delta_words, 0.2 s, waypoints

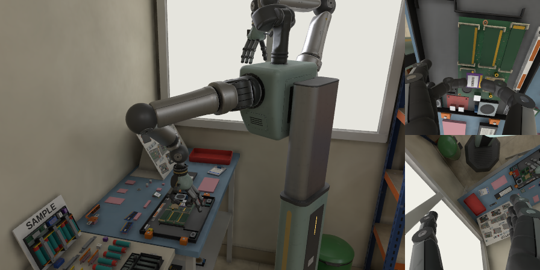R 255 186 1605, 0 100 0, -70 0 -71, 126, tips 0 -75 145, 23 74 147, 0 74 147, -23 74 147. L -80 750 1224, 6 100 -2, -97 6 24, 21, tips 0 22 129, 23 -78 145, 0 -16 131, -23 -79 144. Base. Camera 790, 0 34 94, 100 0 0

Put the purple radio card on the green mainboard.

R right 0 L right 15 down 10 away 3 cw 1 close 15t500496497i500500500m500508496r500500500 B500500500
